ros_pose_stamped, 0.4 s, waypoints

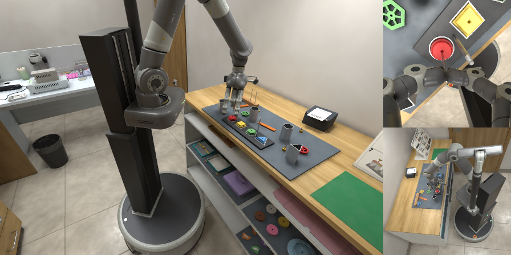R 408 221 113, -1 -11 -99, -14 -99 11, 0, tips 0 -14 157, 30 103 173, 0 8 159, -30 98 176. Base. Camera 406 -703 605, -20 79 -58, 97 23 -2
pose: {position: {x: 0.4080, y: 0.2215, z: 0.1128}, orientation: {x: 0.996, y: -0.068, z: 0.001, w: 0.053}}
gripper: {position: 0.0000}
thumb: {thumb_x: 0.0000, thumb_y: -0.0139, thumb_z: 0.1571}
index: {index_x: 0.0303, index_y: 0.1029, index_z: 0.1735}
middle: {middle_x: 0.0000, middle_y: 0.0079, middle_z: 0.1595}
ring: {ring_x: -0.0303, ring_y: 0.0978, ring_z: 0.1757}
base: {forward: 0.0000, left: 0.0000, turn_left: 0.000}

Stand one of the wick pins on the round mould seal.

pose: {position: {x: 0.4080, y: 0.2215, z: 0.1088}, orientation: {x: 0.996, y: -0.068, z: 0.001, w: 0.053}}
gripper: {position: 0.0005}
thumb: {thumb_x: 0.0000, thumb_y: -0.0119, thumb_z: 0.1561}
index: {index_x: 0.0303, index_y: 0.1059, index_z: 0.1715}
middle: {middle_x: 0.0000, middle_y: 0.0049, middle_z: 0.1575}
ring: {ring_x: -0.0303, ring_y: 0.0977, ring_z: 0.1758}
